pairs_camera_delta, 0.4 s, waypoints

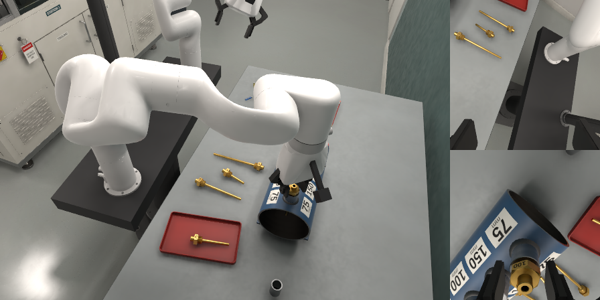R 166 83 754, 0 68 73, -94 24 -23, 40. L 24 -368 948, -37 89 27, -91 -30 -28, 89. Camera 818, 0 -68 -73

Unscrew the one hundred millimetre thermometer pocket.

R: position x=+0 y=+0 z=-1 rotation rx=+0.1 ry=+38.0 rz=+40.5 | L: position x=+0 y=+0 z=+0
